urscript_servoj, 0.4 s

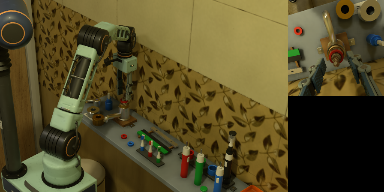R joints -13 30 13 84 -7 67 33, 533 203 148, 0 1 -100, 10 99 1, 48. Torso joints 286. Base. Camera -740 -1078 1181, 64 58 -50, 69 -73 3
servoj([-0.2210, 0.5288, 0.2280, 1.4623, -0.1155, 1.1662, 0.5682])
rq_move(167)
set_torso([0.286])
set_base([0.000, 0.000, 0.0000])

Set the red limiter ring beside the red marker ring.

servoj([-0.2232, 0.5474, 0.2241, 1.4871, -0.1197, 1.1228, 0.5708])
